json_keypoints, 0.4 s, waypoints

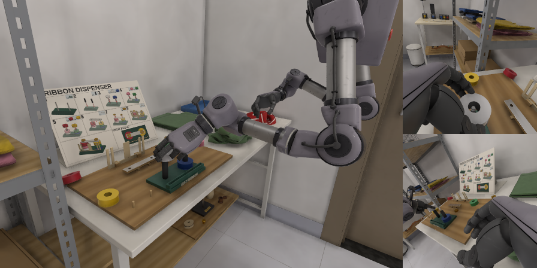R 271 -43 175, -30 81 -50, 94 34 0, 29, tips 15 25 125, 22 69 126, 5 69 125, -13 70 122, -33 70 109. L 396 442 120, 63 0 -77, 0 -100 0, 51, tips 15 -12 124, 23 -79 125, 5 -78 125, -12 -42 56, -28 -39 51. Base. Camera -67 932 437, 52 -77 -35, -82 -57 3
{"right": {"points": [306.4, -140.3, 234.4, 247.7, -51.0, 174.5, 294.1, -34.1, 174.6], "thumb": [14.9, 24.8, 124.7], "index": [22.4, 69.1, 125.5], "middle": [5.0, 69.2, 125.1], "ring": [-12.8, 70.0, 121.8], "little": [-32.9, 70.2, 109.3]}, "left": {"points": [320.5, 442.2, 213.1, 396.4, 406.4, 120.3, 396.6, 477.6, 120.2], "thumb": [14.7, -12.2, 124.3], "index": [23.4, -78.6, 125.3], "middle": [5.0, -78.3, 125.1], "ring": [-11.7, -42.0, 56.1], "little": [-27.6, -39.4, 51.1]}, "base": [0.0, 0.0, 0.000]}

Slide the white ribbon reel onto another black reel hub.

{"right": {"points": [306.1, -139.9, 234.2, 247.3, -50.6, 174.4, 293.8, -33.7, 174.5], "thumb": [14.8, 24.7, 125.1], "index": [22.2, 69.3, 125.5], "middle": [5.0, 68.4, 124.8], "ring": [-13.2, 70.1, 121.8], "little": [-33.1, 70.7, 109.2]}, "left": {"points": [320.4, 444.0, 173.8, 396.2, 415.0, 80.9, 396.3, 471.3, 80.5], "thumb": [15.8, -25.6, 123.5], "index": [22.4, -71.1, 124.4], "middle": [5.0, -71.8, 123.4], "ring": [-11.5, -41.6, 56.8], "little": [-27.3, -39.5, 51.1]}, "base": [0.0, -0.1, 0.000]}
